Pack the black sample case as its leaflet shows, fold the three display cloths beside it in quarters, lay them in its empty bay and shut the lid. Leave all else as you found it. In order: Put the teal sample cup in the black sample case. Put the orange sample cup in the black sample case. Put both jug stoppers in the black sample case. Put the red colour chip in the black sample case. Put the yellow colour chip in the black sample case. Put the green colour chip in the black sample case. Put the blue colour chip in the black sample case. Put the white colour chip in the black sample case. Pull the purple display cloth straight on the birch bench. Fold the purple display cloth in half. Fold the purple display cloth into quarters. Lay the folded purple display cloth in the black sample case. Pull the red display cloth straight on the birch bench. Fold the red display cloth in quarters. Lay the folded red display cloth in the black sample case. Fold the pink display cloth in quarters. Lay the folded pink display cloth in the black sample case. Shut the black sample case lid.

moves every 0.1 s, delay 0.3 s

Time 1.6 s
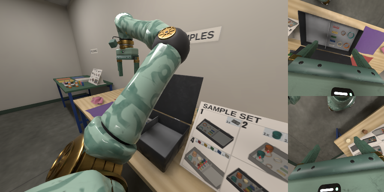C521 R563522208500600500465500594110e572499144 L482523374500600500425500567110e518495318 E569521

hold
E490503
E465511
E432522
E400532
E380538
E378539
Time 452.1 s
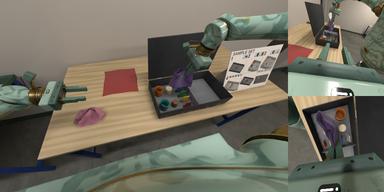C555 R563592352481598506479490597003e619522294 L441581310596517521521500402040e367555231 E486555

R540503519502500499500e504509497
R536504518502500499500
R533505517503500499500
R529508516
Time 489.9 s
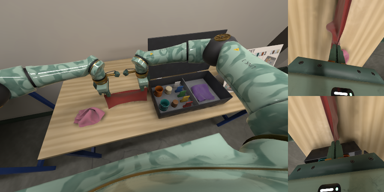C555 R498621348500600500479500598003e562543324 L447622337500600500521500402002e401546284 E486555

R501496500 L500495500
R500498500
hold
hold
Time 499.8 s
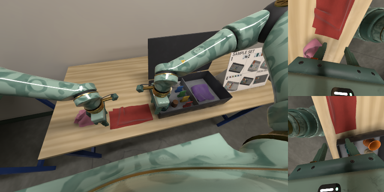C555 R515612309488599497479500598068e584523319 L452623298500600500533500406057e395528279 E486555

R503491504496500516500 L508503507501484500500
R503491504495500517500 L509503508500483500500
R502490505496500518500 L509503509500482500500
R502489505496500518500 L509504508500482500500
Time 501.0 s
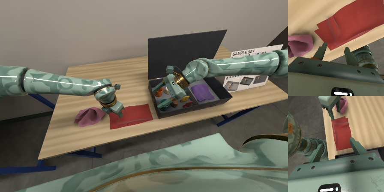C555 R515599316426565484479500598085e618540298 L464629309500600500589500454057e404540286 E486555

R493488504496500516500 L513508509500482500500
R494487504496500517500 L513508509500482500500
R494487504497501517500 L513509509501483500500
R493488504497501516500e497514500 L512510509501484500500
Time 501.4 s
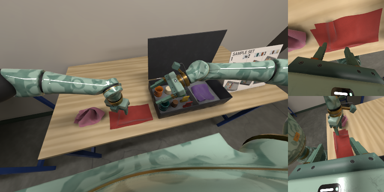C555 R512594318413545481479501598085e620546295 L469632313499600500598500480057e409545288 E486555

R492488503497500515500e496512502 L510512508500486500500
R492488502497500515500 L509513506500487500500
R493490502497500513500 L507514505501489500500
R493491501497500511500 L506514503501491500500
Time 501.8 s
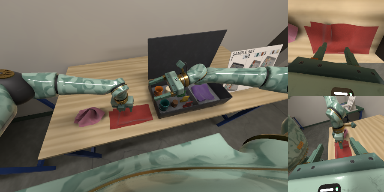C555 R509589320405522480479500598085e619552295 L475637317499600499600501505057e415551290 E486555

R494493501498500509500 L503513502501494500500
R495495500499500507500 L502511502500496499500
R496496499499500505500 L501508501500497499500
R497497499499500503500 L501505500
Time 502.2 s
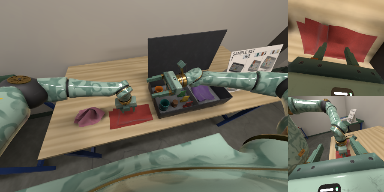C555 R507585321402505479479500598085e617557295 L477643319499600500598501518057e419556290 E486555

hold
hold
hold
L500501500
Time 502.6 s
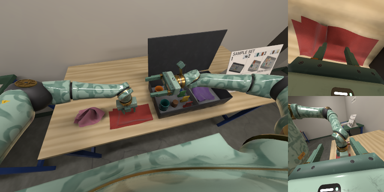C555 R505584321402500479479500598085e616559295 L478645319500600500598500521057e419558290 E486555

L500502500
L501505499500499500500
L501507499
L501508499500499501500
L501508500
L501506500
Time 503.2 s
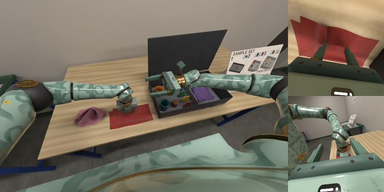C555 R505584321402500479479500598085e616559295 L478647319500600500598500522057e420560289 E486555

L501503500
L500501500
hold
hold
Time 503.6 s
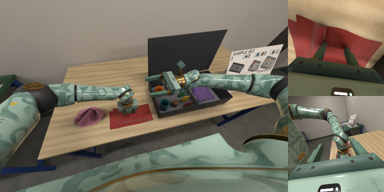C555 R505584321402500479479500598085e616559295 L478650319499600500597501523057e422561289 E486555

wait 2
L500501499
L500503500
L500503500
L500502500
L500502499
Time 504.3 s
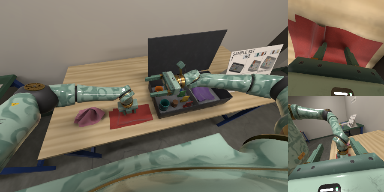C555 R505584321402500479479500598085e616559295 L478651319499600500597501523057e422562289 E486555

L500503499
hold
hold
hold
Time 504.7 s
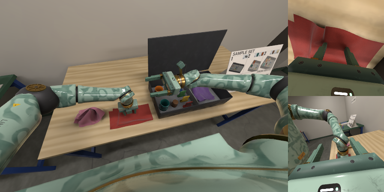C555 R505584321402500479479500598085e616559296 L478652319500600500597500523057e422562289 E486555

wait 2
L500502499500500500490
L500502499500500500490
L499502500500500501490
L499502500500500501490
L499503500500499500494
hold
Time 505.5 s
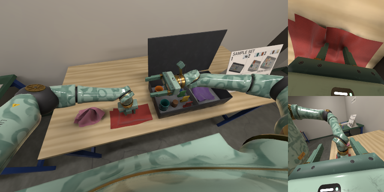C555 R505584321402500479479500598085e616559295 L478652319500600500597500522040e422562289 E486555

L499502499
hold
hold
L499503499
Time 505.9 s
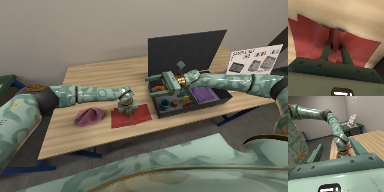C555 R505584321402500479479500598085e616559295 L478652319500600500597500523034e422562289 E486555

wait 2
L499503499500500501490
L499503499500500501490
L499502499500500500490
L499502499500500500490
hold
L499503499
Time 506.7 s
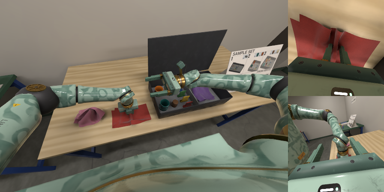C555 R505584321402500479479500598085e616559295 L478652319500600501597500523024e422562289 E486555

hold
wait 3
L499502499499500500493
L499502499499500500493
L499503500500500500493
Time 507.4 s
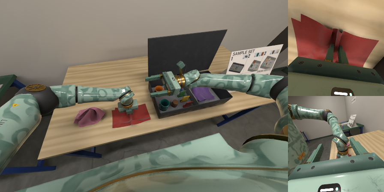C555 R505584321402500479479500598085e616559295 L478652319500600501597500523015e422562289 E486555

L499503500500500501494
L499503499500500501495
L499502499500500500495
hold
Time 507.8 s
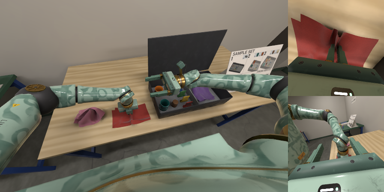C555 R505584321402500479479500598085e616559296 L478652319500600500597500523010e422562289 E486555

hold
hold
L500503500
hold
hold
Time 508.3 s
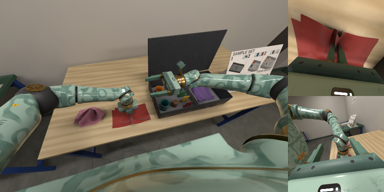C555 R505584321402500479479500598085e616559295 L478652319500600500597500523010e422562289 E486555

L499501499
L499499499
L499495500
L500491500
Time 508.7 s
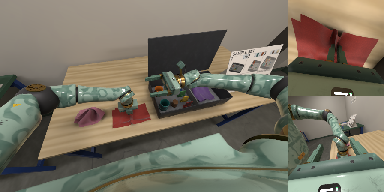C555 R505584321402500479479500598085e616559295 L478652319500600500597500523010e422562289 E486555

L500487499
L500484499
L500481500
L500480500
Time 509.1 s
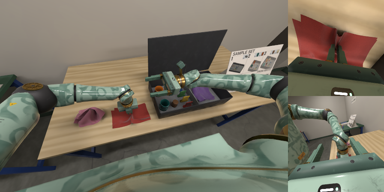C555 R505584321402500479479500598085e616559295 L478648319500600500597500523009e421560289 E486555

L500479500
L500479499
L501479499
L500480499
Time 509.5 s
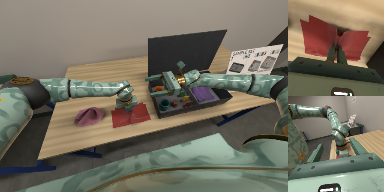C555 R505584321402500479479500598085e616559295 L478640319500600500597500523009e418555290 E486555

L500480500
L500479500
L500479500
L500479500
